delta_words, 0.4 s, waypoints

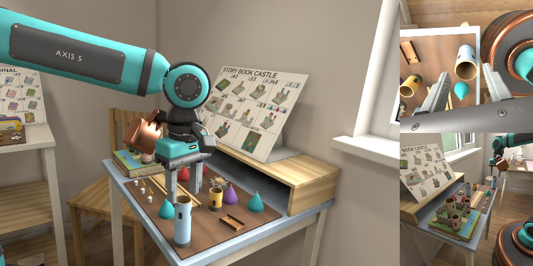R -22 281 499, 0 100 0, -73 0 -69, 50. Camera 415, 1 29 96, 100 -4 0

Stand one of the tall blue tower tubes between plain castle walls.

R right 1 down 30 away 1
